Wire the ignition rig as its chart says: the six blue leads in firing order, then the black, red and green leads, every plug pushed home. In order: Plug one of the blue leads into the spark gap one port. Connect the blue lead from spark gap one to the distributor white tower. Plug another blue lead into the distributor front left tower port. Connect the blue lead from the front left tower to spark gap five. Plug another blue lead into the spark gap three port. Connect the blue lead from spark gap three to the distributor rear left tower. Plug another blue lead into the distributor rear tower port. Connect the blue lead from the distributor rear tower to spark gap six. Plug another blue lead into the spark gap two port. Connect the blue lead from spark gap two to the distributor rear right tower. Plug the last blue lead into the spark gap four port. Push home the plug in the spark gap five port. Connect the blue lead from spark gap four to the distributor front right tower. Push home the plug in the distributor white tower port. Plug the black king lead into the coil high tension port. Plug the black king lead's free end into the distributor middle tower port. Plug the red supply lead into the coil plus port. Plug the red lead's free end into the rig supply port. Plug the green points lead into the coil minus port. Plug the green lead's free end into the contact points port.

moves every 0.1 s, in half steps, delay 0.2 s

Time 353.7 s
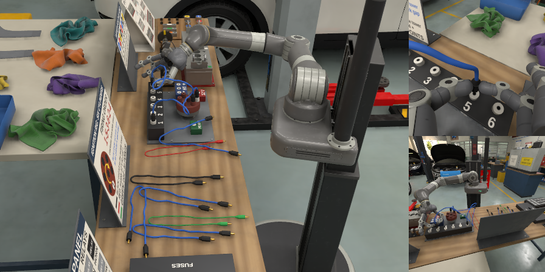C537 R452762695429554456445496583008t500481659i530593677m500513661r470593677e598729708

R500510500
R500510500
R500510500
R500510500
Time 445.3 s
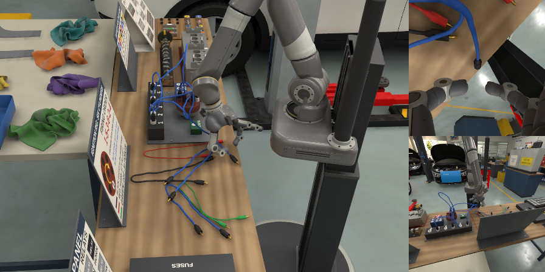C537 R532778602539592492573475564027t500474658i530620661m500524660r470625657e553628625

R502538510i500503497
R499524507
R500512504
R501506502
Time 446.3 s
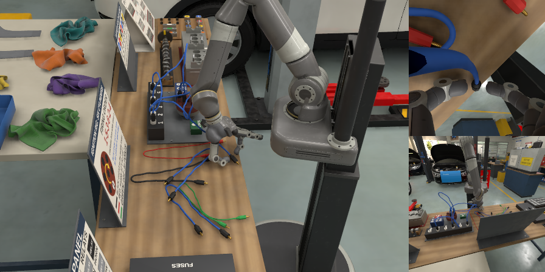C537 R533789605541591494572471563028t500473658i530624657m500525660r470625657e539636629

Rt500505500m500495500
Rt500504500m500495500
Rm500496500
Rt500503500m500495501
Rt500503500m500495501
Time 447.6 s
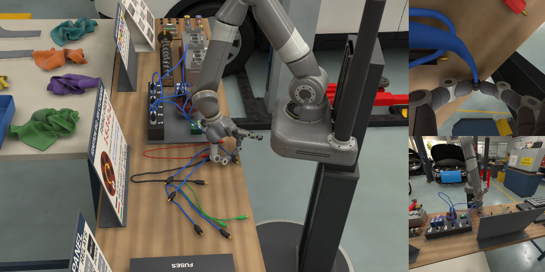C537 R533789605541591494572471563009t500481658i530621660m500514661r470622659e539636629

R502482495i500492506r500492505
R501478493t500514492i500492505m500479487r500492505
R501478493t500510494i500492505m500484490r500492505
R502484495t500508495i500492505m500487492r500492505
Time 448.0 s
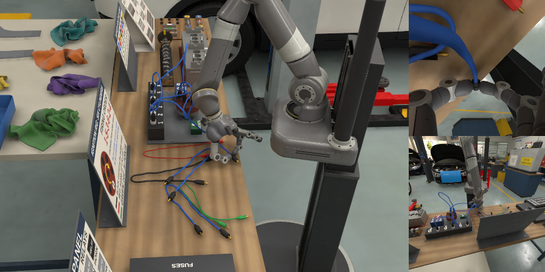C537 R534787604541591494572471563009t500481658i530612667m500514661r470612667e542634628

Ri500492505r500492505
Rr500492504
hold
Ri500499500r500496502
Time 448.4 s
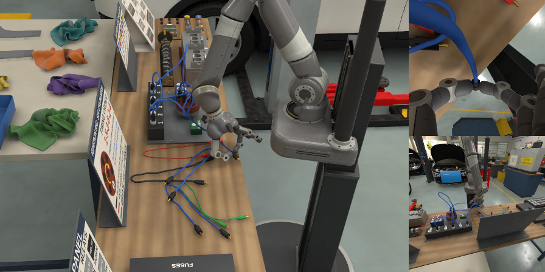C537 R534784603541591494572471563009t500481658i530603673m500514661r470603673e545632627

R498492501r500496502
R495480504500498500500
R492458510498496501500i500498501
R488436516495494504500
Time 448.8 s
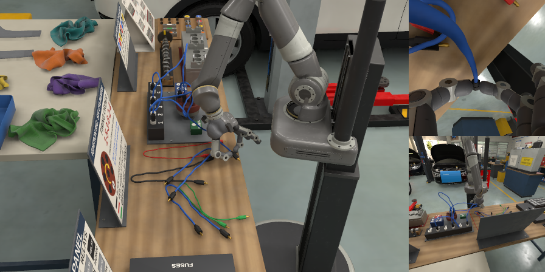C537 R534783603541591494572471563009t500481658i530599675m500514661r470597676e545632627

R485418520494492505500t500509495i500497501m500486492
R486408522495490502500t500511494m500483490
R482408528495488502500t500512493m500481488
R480412538495486502500t500514492i500498500m500479486
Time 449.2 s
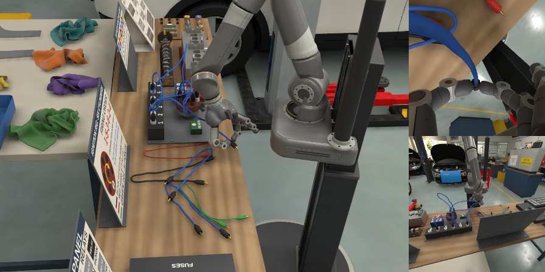C537 R531770606539592493570475567009t500481658i530597676m500514661r470594677e559625624

R481418555495482504500t500515491m500476484
R479424571496476506500t500517490m500474483
R480430582499474507500
R479434586499472507500
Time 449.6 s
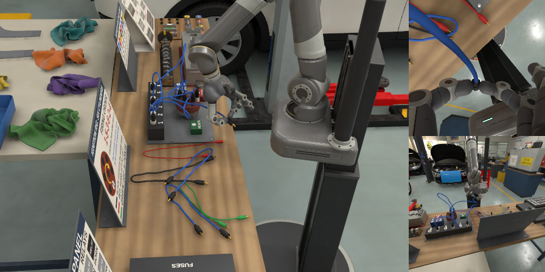C537 R527750615536593494563481575009t500481659i530594676m500514661r470594677e575619618

R478434589499472507500m500474482
R478434589500472509500
R478434589500472509500
R478434589499472507500
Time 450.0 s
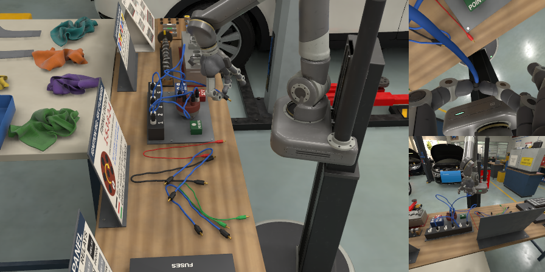C537 R522735633530595499548486587009t500481659i530594676m500514661r470594677e584618615

R476444588498472510500
R473456587499472512500
R470470586499472513500
R468484585499472518500
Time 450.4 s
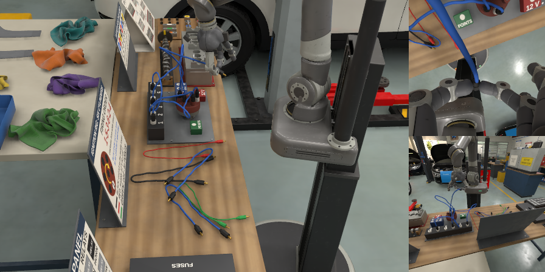C537 R517721653522597503529491595009t500481659i530594676m500514661r470594677e586618615

R465492584500472520500
R465494584498472521500
R465496584498472521500
R465496584496472521500
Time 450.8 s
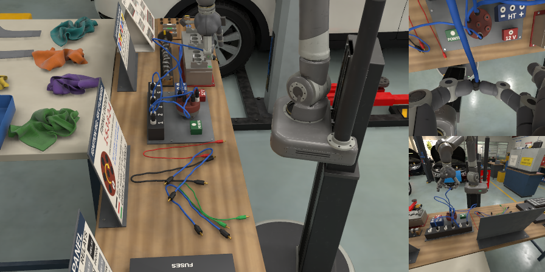C537 R509717671510599505508495600009t500481659i530594676m500514661r470594677e583618619

R463496584496472520500
R463496584496472520500e481514559
R461502579494474520500e483518565
R460506573492474521500e478520564
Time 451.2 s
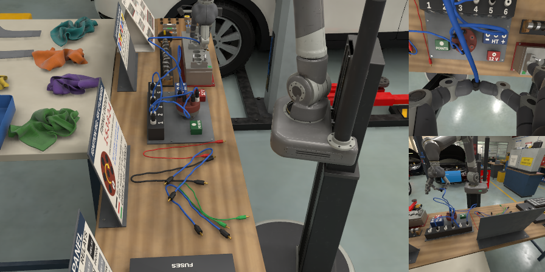C537 R501716689495600501487498599009t500481659i530594676m500514661r470594677e578620628

R450514555491474524500
R443524539491476524500
R438532528489478525500
R435534522487478525500
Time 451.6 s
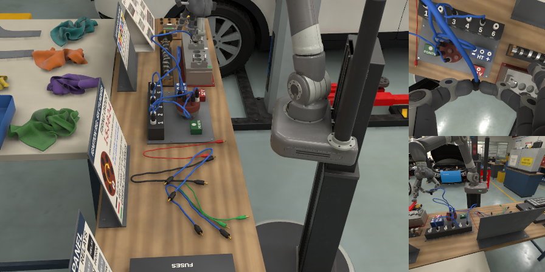C537 R491717705480598493466500594009t500481659i530594676m500514661r470594677e573625643

R435536521487478525500
R432538520486478524500
R433540517485478524500
R433540517484478523500
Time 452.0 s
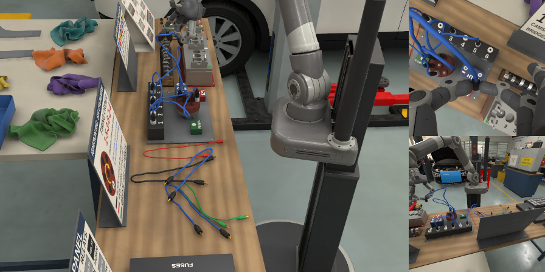C537 R478724710467592479450502586009t500481659i530594676m500514661r470594677e568633658

R438546513483480521500
R441558500483482521500
R447572489483486521500
R452578480482488519500
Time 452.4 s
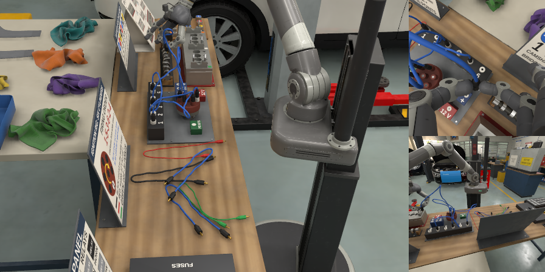C537 R463733714458583462435502576009t500481659i530594676m500514661r470594677e561648675

R460580479485492515500
R470576483489494509500
R482562488494496507500e493550527
R491548495497500503500t500515490i500500501m500476484
